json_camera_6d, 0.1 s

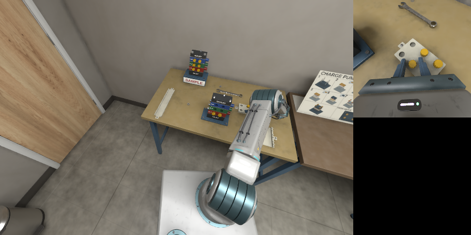R 526 -55 1005, -36 -8 93, 87 -40 30, 34. Base. Camera 808, 0 -59 -80
{"arm": {"position": [0.526, -0.055, 1.005], "rotation": [-0.349, -0.914, -0.209, 0.866, -0.400, 0.300], "gripper": 0.034}, "base": [0.000, 0.000, 0.000]}

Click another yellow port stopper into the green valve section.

{"arm": {"position": [0.526, -0.054, 1.005], "rotation": [-0.349, -0.914, -0.208, 0.867, -0.399, 0.299], "gripper": 0.000}, "base": [0.000, 0.000, 0.000]}
